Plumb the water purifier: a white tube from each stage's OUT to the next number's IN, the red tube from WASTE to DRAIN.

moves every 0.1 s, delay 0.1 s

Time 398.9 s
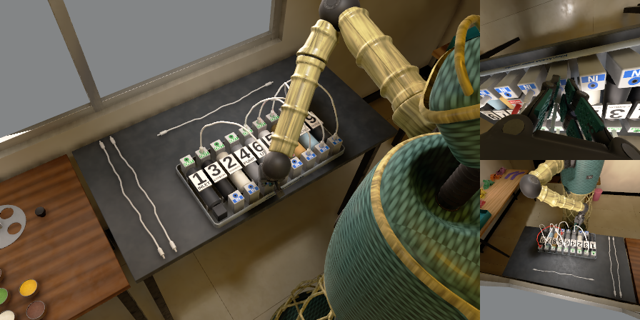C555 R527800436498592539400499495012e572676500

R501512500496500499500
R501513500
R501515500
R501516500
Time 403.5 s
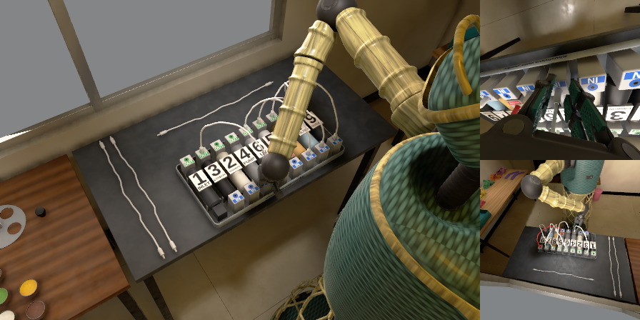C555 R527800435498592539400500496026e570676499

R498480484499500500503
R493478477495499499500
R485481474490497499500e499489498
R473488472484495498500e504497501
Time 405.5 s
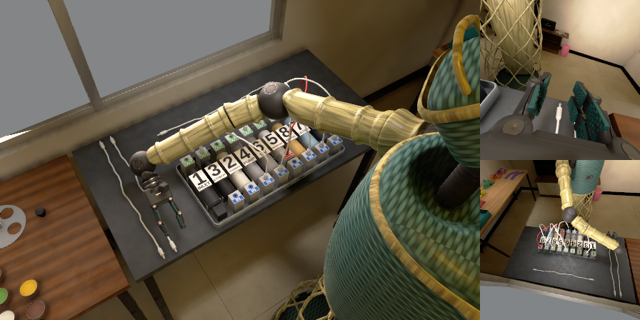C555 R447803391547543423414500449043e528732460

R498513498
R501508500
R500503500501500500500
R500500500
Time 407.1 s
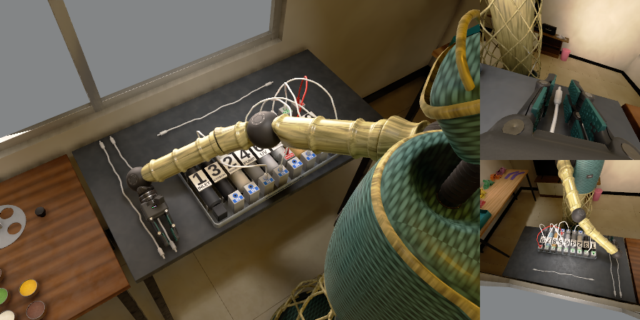C555 R444820389549538422415500447026e521742442

R500503500
R500503500500500500490
R500503500500500501490
R500503500500500501490
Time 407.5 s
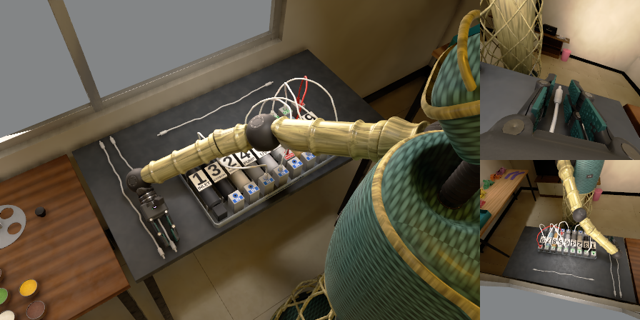C555 R444821389550538422416500446025e520742441

R499503499500501501484
hold
hold
hold
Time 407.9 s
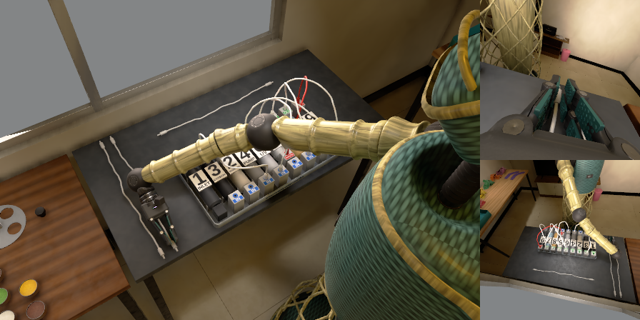C555 R444821389550537422415500447012e521742441

hold
hold
hold
hold
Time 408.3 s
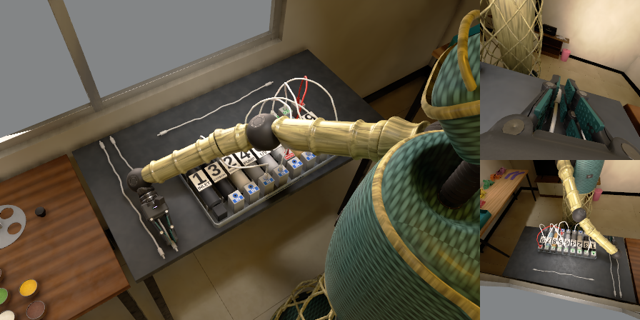C555 R444821389550537422416500446012e520742441

hold
R499498499
R499493499501500501500
R501484499502500501500e505490517
R504476497505500503500e509482528
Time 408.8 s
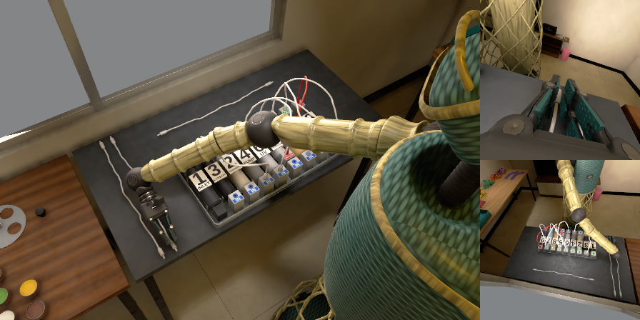C555 R443819389549539422416500446012e521741443

R508470494510500506500e512470539
R512468490514500509500e514459544
R517469486519500513500e512450543
R520470484522500515500e509442537
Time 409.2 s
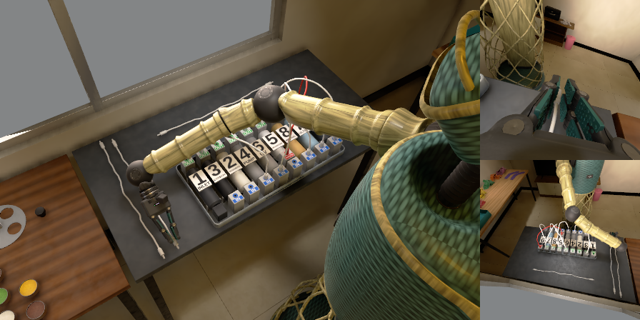C555 R448807385544557431416500446012e526729458

R523471482524500516500e504434528
R524472481526500517500e498427517
R524472481527500518500e491422504
R524473482527500517500
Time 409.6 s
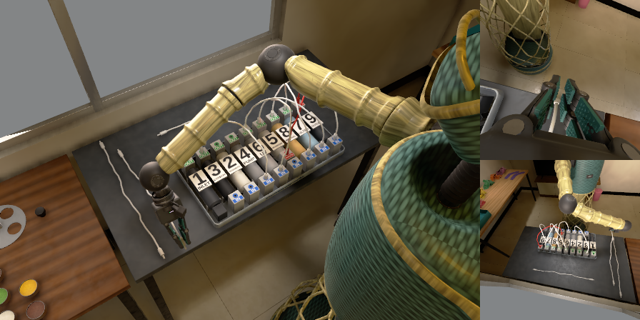C555 R458795377526587459415500447012e528701471

R526476488525500516500e483421480
R528479499522500514500e490431481
R531484513518500511500e499445488
R534489529515500509500e510457500
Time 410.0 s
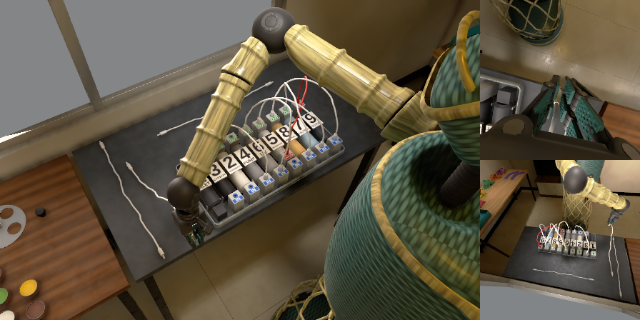C555 R470785374504600493416499446012e523668465

R536494539512500507500e519467511
R537495545509500505500e526474518
R537496548509500504500e529478521
R537497548509500505500e531481522
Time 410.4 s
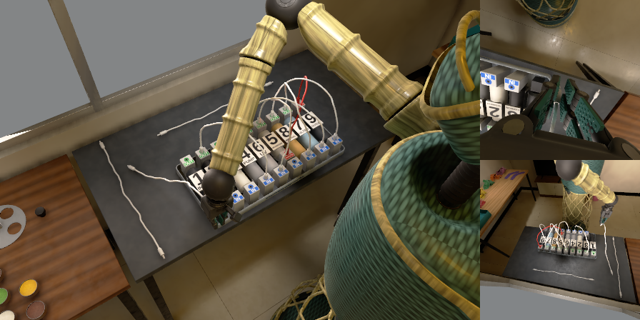C555 R486782391493599509416499446012e531652469

R537497548509500505500e532484522
R537497548509500504500e534487523
R537498547509500504500e535491523
R534501545509500505500
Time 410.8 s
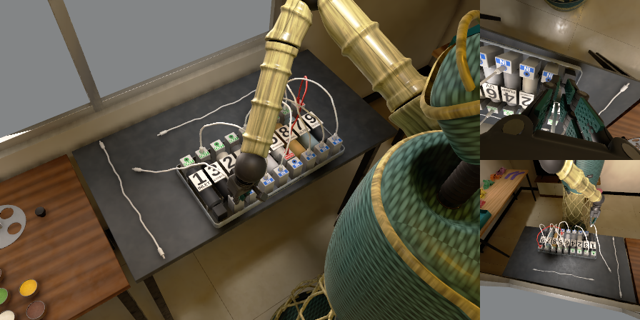C555 R502781412485597521416499446012e545645479

R529507539507500504500
R522515529506500502500
R514522519504501501500
R506525509502501501500
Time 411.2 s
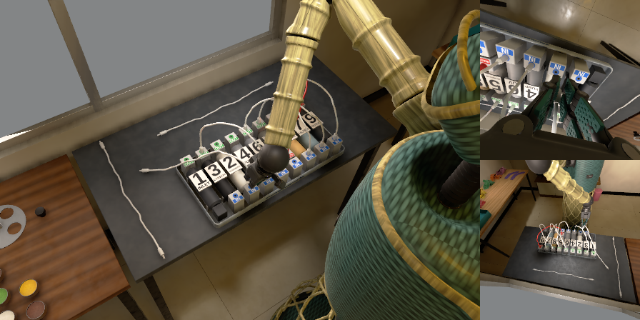C555 R514785426480593530416500445012e558645487

R502522503
R500514500
R500507500
R500503499
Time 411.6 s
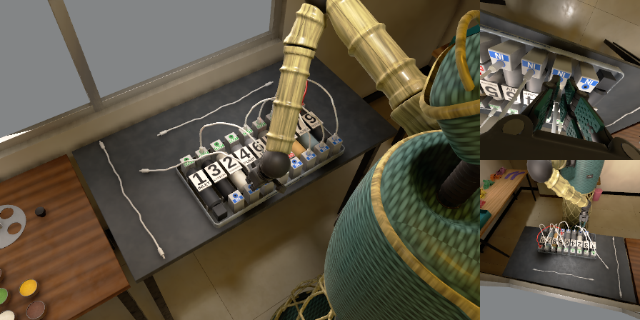C555 R515793428480593531416500446012e556653489

hold
hold
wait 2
R500500500
R501503500501500500500
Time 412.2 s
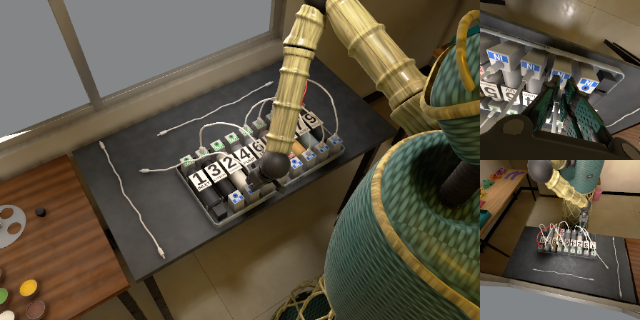C555 R515793428480593531416500446012e556654489

R502505499
R502505499
R501505500
R500505500
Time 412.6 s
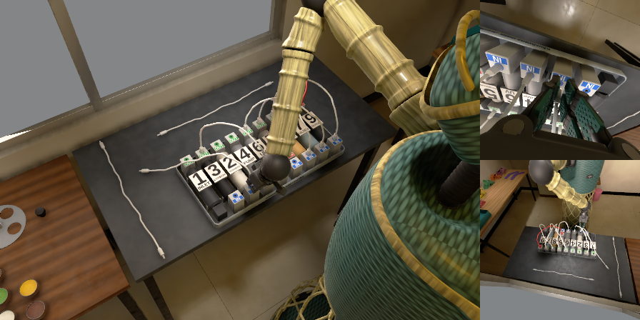C555 R516795428480593532416500446012e555656489

R500506500
R500506500
R500505500
R500505499
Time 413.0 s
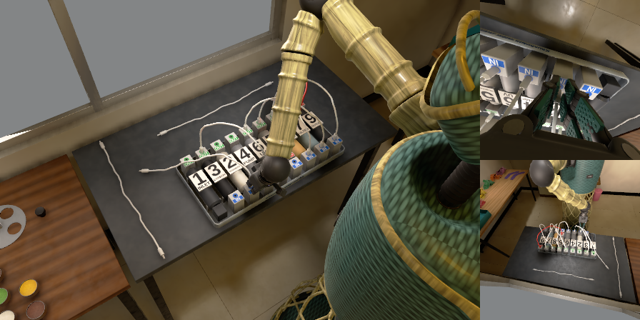C555 R516798428480593531416500446012e554658489

R500506499
R500507500499500499500
R500508500
R501508500498500499500
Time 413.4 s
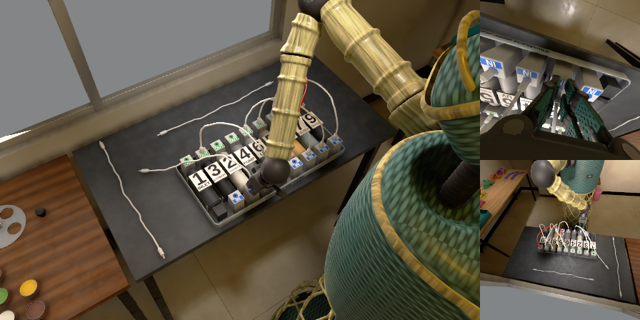C555 R516799428480593532416500446012e554660489

R501509499
R501510500497500498500
R501511500
R501512500
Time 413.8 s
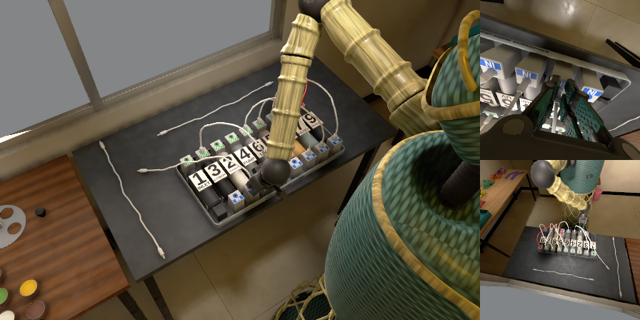C555 R516800428479593532416500446012e554661489

R501513499497499497500
R501513500
R501512499
R501514499
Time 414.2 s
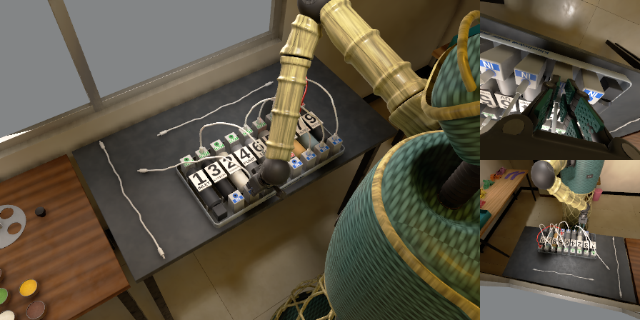C555 R516801428480593532416500446012e553661489

R501515499
R499501501500500500500
hold
hold
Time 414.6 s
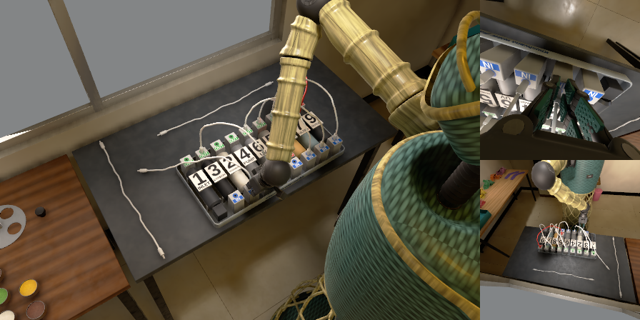C555 R516801428479592532416500446012e553662489

hold
hold
hold
R499499500
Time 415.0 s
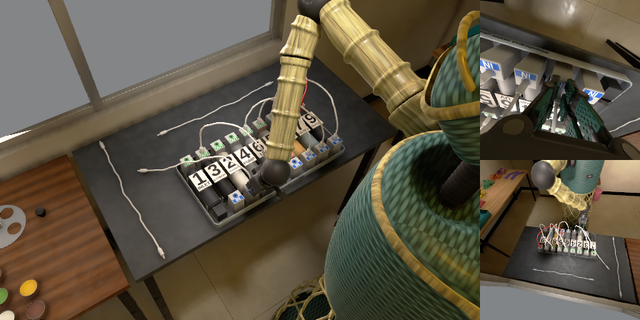C555 R516801428479592532416500446012e553662489

R499498500
hold
hold
R500500500
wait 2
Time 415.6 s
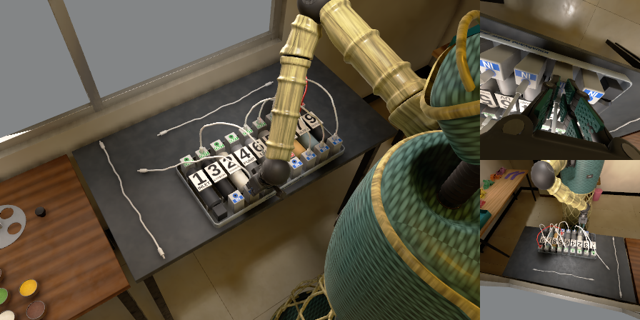C555 R516801428479593532416500446012e553662489

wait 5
R500500500500500500515
hold
hold
hold
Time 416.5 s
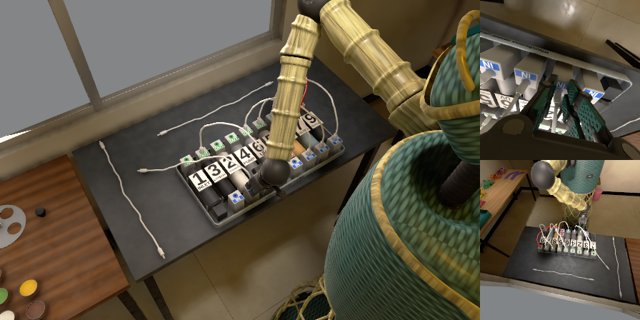C555 R516801428479593532416500446028e554662489

R500499499
R500495498
R501490497
R505484493
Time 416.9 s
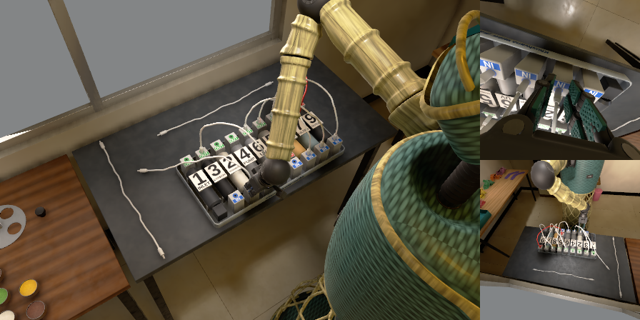C555 R516800428479593532416500446027e554661489

R506479488499500500503
R501477483498500498500
R492478481496501496500
R477482481492502494500
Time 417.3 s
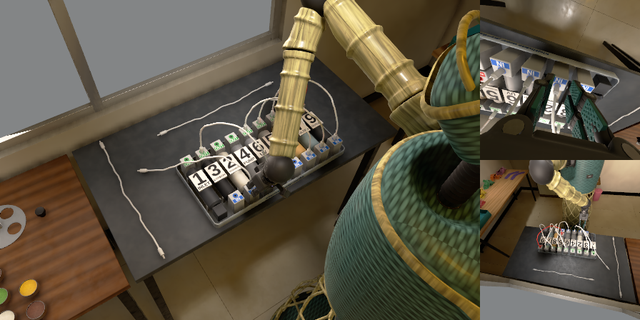C555 R518792423480593530416500446030e554655488

R462487483487504492500
R448492487484506491500e494491493
R439495490482508490500e493505497
R434497494480512490500e494520503
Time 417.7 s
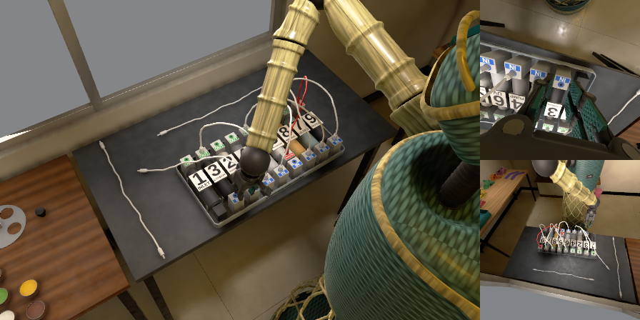C555 R503786416492599515413500450030e551648484

R434497498479516492503e497532508
R436497503479520494503e502540512
R439498507478524495500e503546512
R443499512479527497500e507547513
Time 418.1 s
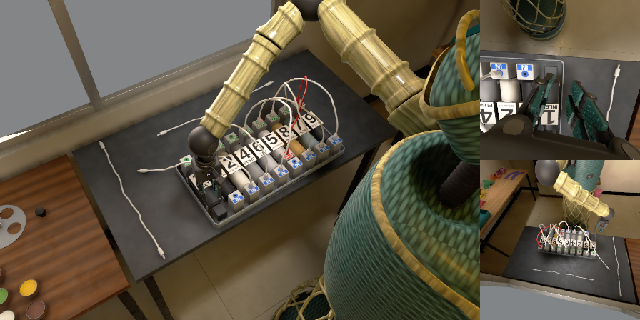C555 R475784415505599486404500471033e549659486

R447499516480528499500e511544513
R453500520481530501500e515538513
R458500522483531503503e517531512
R463500525485531505500e520527513
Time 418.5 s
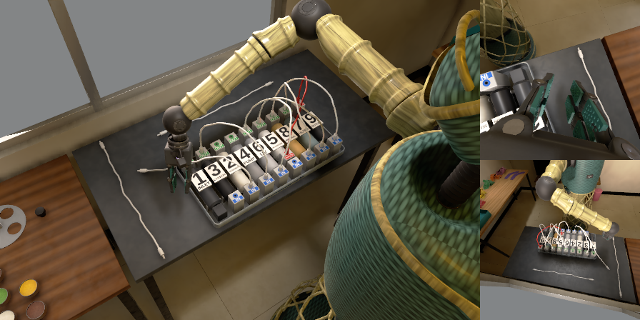C555 R452783421495590457401501512033e552677490

R466500525486532507500e522522513
R469500527487533508500e521515511
R473502526488533508500e517511509
R474500527491533510500
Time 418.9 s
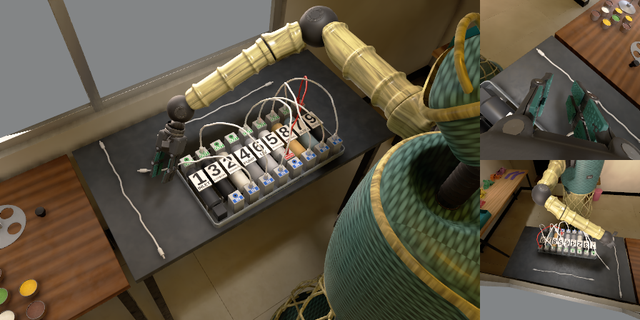C555 R437783431466578448417501556036e560687495

R477504525492533510504
R478501523494531510500
R482503520495528509505
R483506519496528509500e454448466
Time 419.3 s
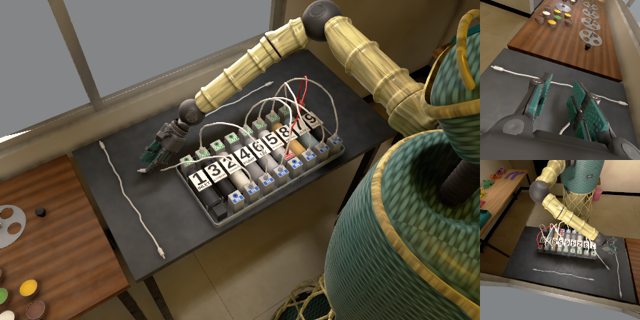C555 R426784442434565463452500587040e558679494

R483513522498530509500e450465461
R483521525500532509500e448484458
R484528525500534510500e449503458
R485532522501533509503
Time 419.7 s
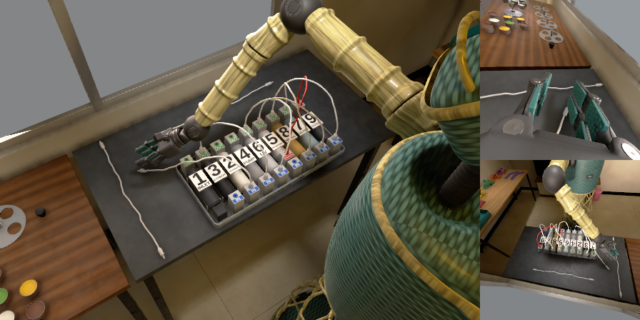C555 R419789451416554493492501600041e539665480

R487534518503529508500
R491533513503523506500
R495529509502516504500
R497522505501510502500e486524487
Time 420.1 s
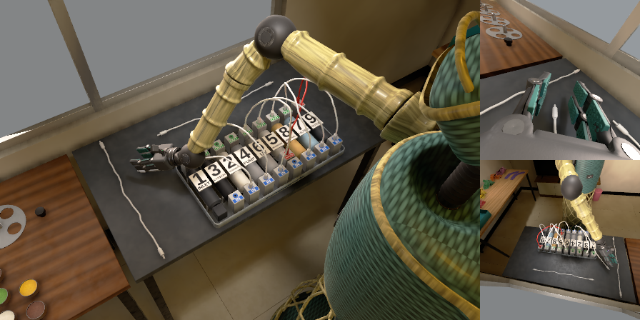C555 R413802459415544530533500594044e524677467

R499516502
R500508500
hold
hold
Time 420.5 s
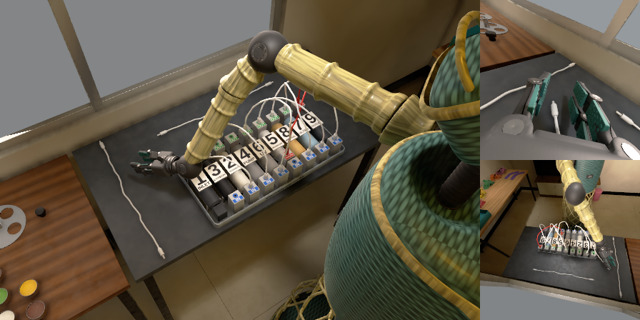C555 R412809460417542537541500591044e521685464

hold
R500500500
hold
hold
R500500500
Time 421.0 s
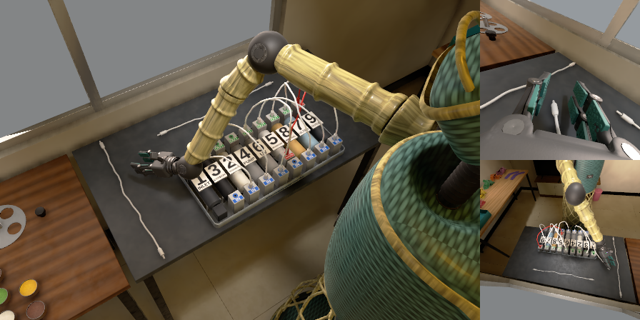C555 R412809461417542537541500591044e520685464

hold
R500501500
hold
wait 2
R501506501499499498492
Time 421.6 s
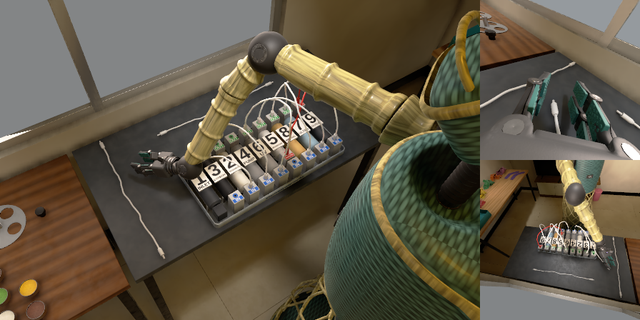C555 R413810461417542537541500591044e520685464

R503514502499498495486
R503519503498498494500
R501519502498498495500
R500515501
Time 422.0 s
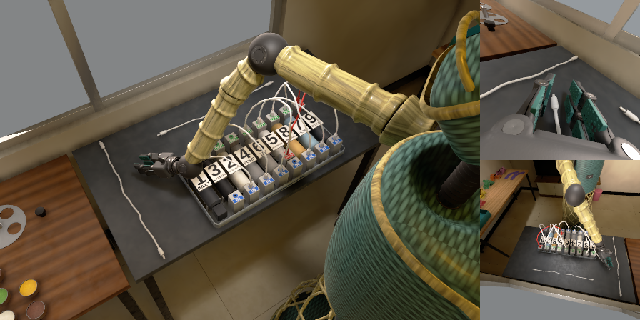C555 R413815462419547535539500592030e521687464

R500510500
R500505499
hold
hold
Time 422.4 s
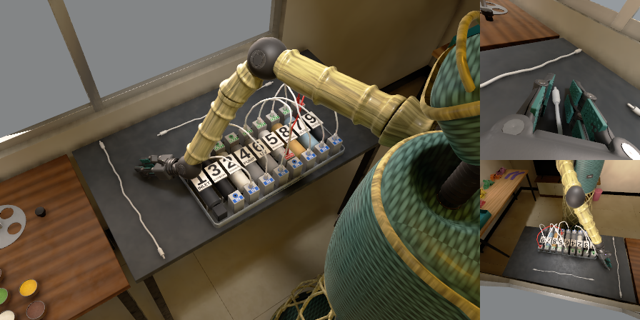C555 R413819462420550533538499592030e520690463

hold
hold
hold
hold
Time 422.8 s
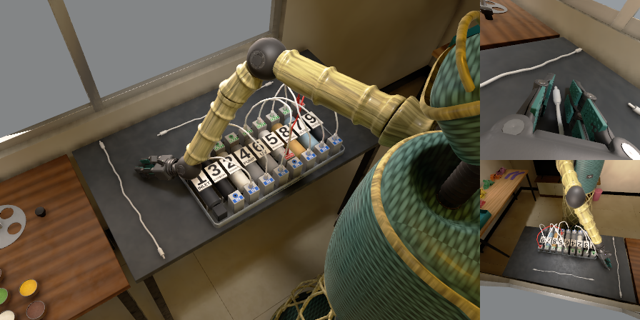C555 R413820462421551534538499592030e520690463

R500500501500499502470
Re501502501
hold
hold
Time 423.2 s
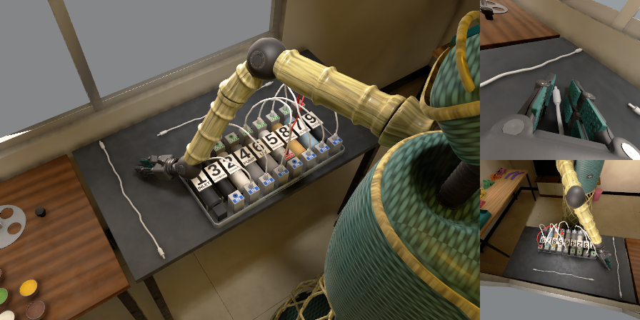C555 R413820462420551533538499592018e520689463

R501500500
hold
hold
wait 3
R497498497500500504500
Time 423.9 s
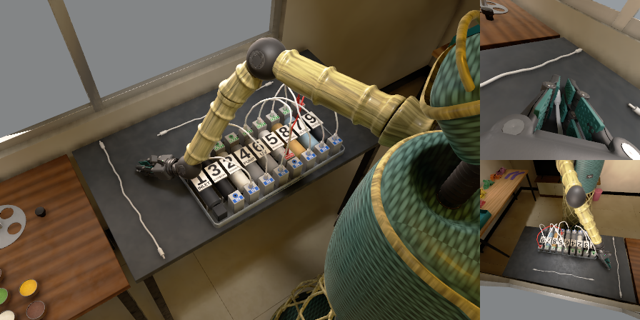C555 R413820462420550533538499593013e520689463

R493497493500501506500
R490498489502501507500
R487499487503501506500
R489501488502501505500
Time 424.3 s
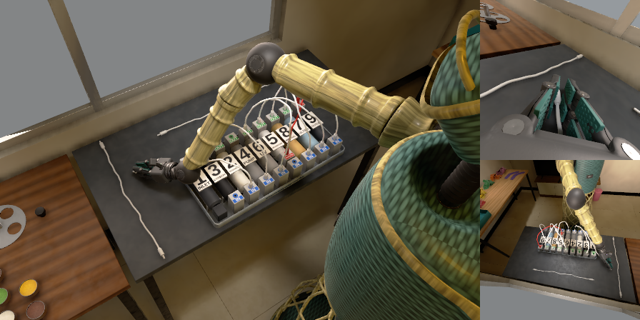C555 R410819459417544535539501592013e519693462

R491502491501501504515
R496502495501500503500
hold
hold
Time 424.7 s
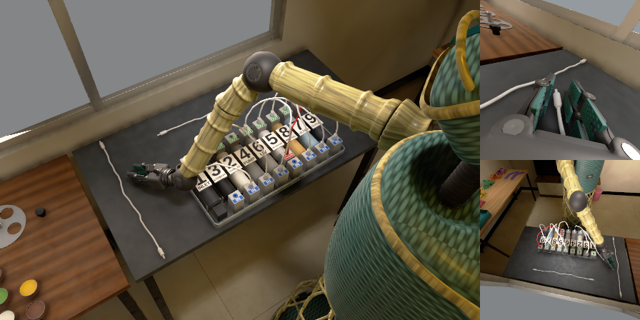C555 R407820455415539536540501592028e517698459

hold
R500500500500496499500
R500500501500491499500
R501500502500489499500e507495509
